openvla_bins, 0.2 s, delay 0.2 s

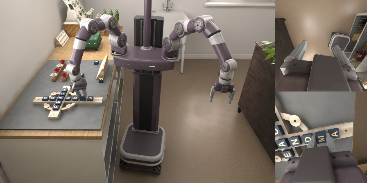R -367 24 1520, 8 70 71, 100 -6 -5, 35. L 481 51 1333, 0 83 55, -98 -10 15, 94. Base. Camera 932, 0 -84 -55

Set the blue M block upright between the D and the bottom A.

127 131 129 128 128 128 67 128 128 128 128 128 128 255 128 128 128
